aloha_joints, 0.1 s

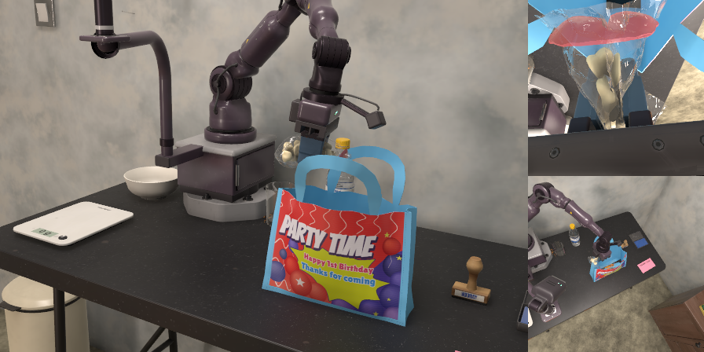R joints 9 43 -44 82 23 71 -64, 354 -290 245, -14 -2 -99, 17 -99 0, 13. Camera 762 -1182 504, -47 83 -29, 87 50 2
[0.155, 0.755, -0.773, 1.436, 0.408, 1.231, -1.121, 0.14]

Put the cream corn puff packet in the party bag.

[0.180, 0.883, -0.741, 1.224, 0.461, 1.325, -0.951, 0.11]
